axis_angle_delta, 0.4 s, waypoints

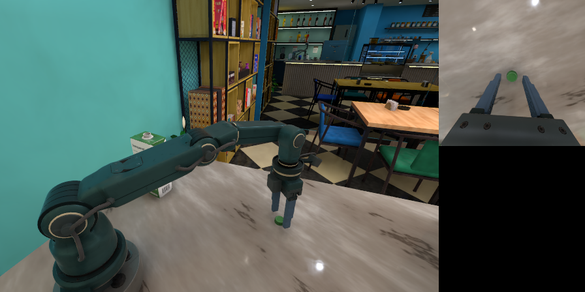R 416 -99 996, 4 -1 -100, -35 -94 0, 48. Camera 53 -325 1406, 52 73 -45, 82 -58 0

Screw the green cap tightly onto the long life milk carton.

position: -0.1 0.0 -1.1
